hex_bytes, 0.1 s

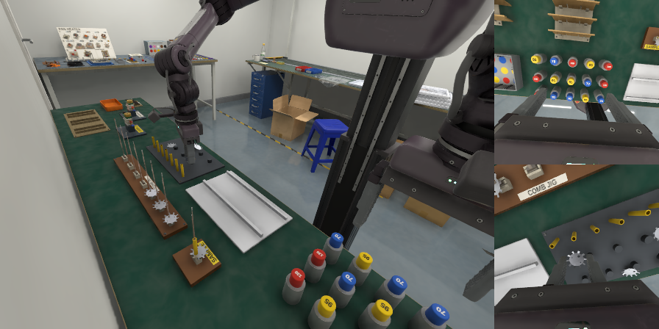R -163 384 621, 0 100 0, -44 0 90, 36. L 208 214 168, 0 100 0, -65 0 76, 110. Base. Camera 430, 3 54 84, 100 -6 0

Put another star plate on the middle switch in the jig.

7E783A8067FD7F895EC81800800800800800800000800800800
